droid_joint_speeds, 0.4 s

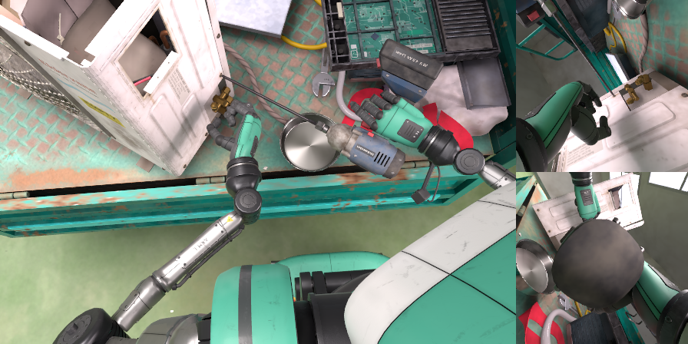R joints 13 46 -43 114 102 -1 -97, 469 -38 822, 72 34 -60, 14 77 62, 41, tips 16 5 125, 16 79 126, 6 43 77, -9 38 74, -21 36 73. L joints 0 57 -37 127 -51 -54 11, 478 266 858, 74 65 -14, -66 75 1, 10, tips 17 -29 106, 18 -65 107, 6 -43 74, -10 -40 66, -22 -39 60. Torso joints 236. Camera 112 175 1632, 29 3 -96, -7 -100 -5

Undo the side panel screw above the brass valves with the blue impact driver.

[0.12, 0.04, -0.14, 0.00, 0.02, 0.08, 0.04, 0.80, 0.001, -0.011, 0.002, -0.001, 0.011, 0.002, 0.000, 0.000, 0.000, 0.000, 0.000, 0.000, 0.000, 0.000, 0.000, 0.00, 0.01, 0.01, -0.01, 0.01, 0.02, 0.01, 0.89, 0.000, 0.000, 0.000, 0.000, 0.000, 0.000, 0.000, 0.000, 0.000, 0.000, 0.000, 0.000, 0.000, 0.000, 0.000, 0.000]
